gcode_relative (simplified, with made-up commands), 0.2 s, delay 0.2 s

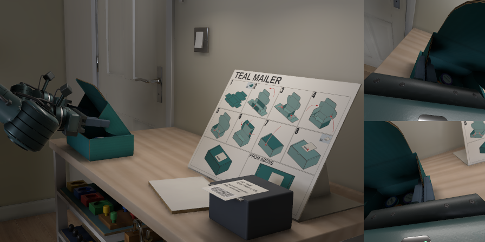R 514 -95 956, 98 -2 -19, -3 -100 -6, 2. L 517 91 961, 95 10 -30, 12 -99 5, 2. Base. Camera 43 -1301 1204, 51 84 -18, 86 -52 1

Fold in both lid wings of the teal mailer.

T1 G91 G1 X-0.3 Y0.0 Z-0.6 A-0.1 B-0.3 C0.2 S0.2
T2 G91 G1 X-3.6 Y0.8 Z-8.1 A1.3 B-5.5 C-1.3 S0.0
